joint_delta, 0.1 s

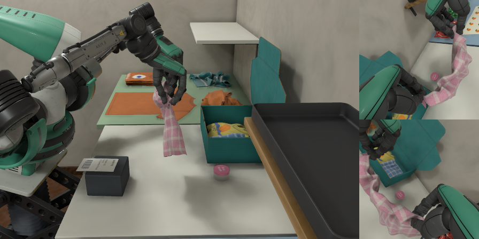R joints 152 46 -101 105 109 -72 31, 497 -84 1111, 0 0 -100, 86 50 0, 1, tips 15 33 124, 21 49 125, 6 50 126, -13 47 122, -28 49 109. L joints 147 49 -92 111 103 -80 41, 471 92 1112, 0 1 -100, -91 41 1, 0, tips 13 -47 121, 21 -52 126, 4 -53 126, -12 -47 121, -28 -49 110. Torso joints 144. Base. Camera 609 -935 1418, -9 91 -40, 100 10 0

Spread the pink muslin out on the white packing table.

R502499501501500499502499t505538481i497477488m499487492r500500500l500500500 L501504501503500499501500t507472483i498522489m501513493r500499500 B498501501
